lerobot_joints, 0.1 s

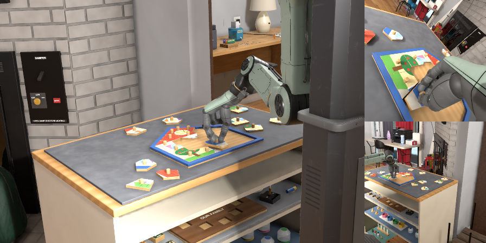R joints 21 -10 109 30 -78 -56, 457 -28 54, 0 0 -100, 83 56 0, 3, tips 20 46 149, 31 68 150, 8 67 150, -13 49 75. Torso joints 799. Base. Camera -801 851 615, 82 -48 -31, -52 -85 -5
{"j1.pos": 21.4, "j2.pos": -10.1, "j3.pos": 109.5, "j4.pos": 30.3, "j5.pos": -78.3, "j6.pos": -56.2, "grip.pos": 2, "thumb_x.pos": 19.6, "thumb_y.pos": 45.6, "thumb_z.pos": 148.6, "index_x.pos": 31.0, "index_y.pos": 68.2, "index_z.pos": 149.7, "middle_x.pos": 8.2, "middle_y.pos": 67.0, "middle_z.pos": 149.9, "ring_x.pos": -13.4, "ring_y.pos": 48.5, "ring_z.pos": 75.4, "t1.pos": 798.8, "forward.pos": 0.0, "left.pos": 0.0, "turn_left.pos": 0.0}

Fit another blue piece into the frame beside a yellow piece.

{"j1.pos": 21.5, "j2.pos": -10.2, "j3.pos": 109.0, "j4.pos": 30.4, "j5.pos": -77.8, "j6.pos": -56.5, "grip.pos": 1, "thumb_x.pos": 19.7, "thumb_y.pos": 47.2, "thumb_z.pos": 148.1, "index_x.pos": 30.4, "index_y.pos": 67.7, "index_z.pos": 149.8, "middle_x.pos": 8.2, "middle_y.pos": 66.1, "middle_z.pos": 149.9, "ring_x.pos": -13.5, "ring_y.pos": 48.5, "ring_z.pos": 75.3, "t1.pos": 798.8, "forward.pos": -0.2, "left.pos": 0.0, "turn_left.pos": 0.0}
